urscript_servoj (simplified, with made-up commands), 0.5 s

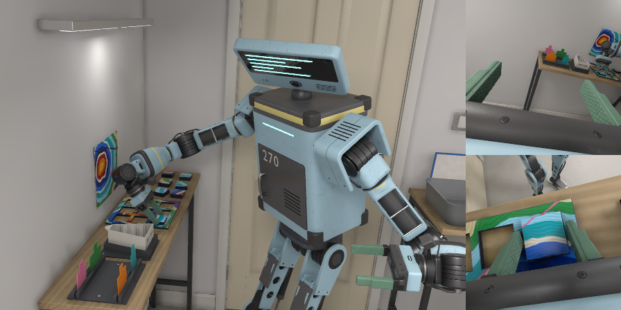R joints 59 45 -59 72 95 -103 57, 404 -315 34, -50 34 -79, 57 82 0, 61. L joints -24 27 68 111 128 -83 117, 230 506 258, 77 -63 -7, -63 -78 5, 110. Torso joints 507. Base. Camera 919 1077 782, -49 -82 -31, -87 50 5
right: servoj([1.0382, 0.7837, -1.0266, 1.2479, 1.6511, -1.8008, 0.9915])
right: rq_move(115)
left: servoj([-0.4131, 0.4795, 1.1865, 1.9354, 2.2416, -1.4481, 2.0486])
left: rq_move(0)
set_torso([0.507])
set_base([0.000, 0.000, 0.0000])

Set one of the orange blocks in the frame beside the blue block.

right: servoj([1.0314, 0.9062, -0.9507, 1.3824, 1.7317, -1.8060, 1.1491])
right: rq_move(91)
left: servoj([-0.4133, 0.4791, 1.1869, 1.9363, 2.2417, -1.4480, 2.0489])
set_base([0.000, 0.000, 0.0002])
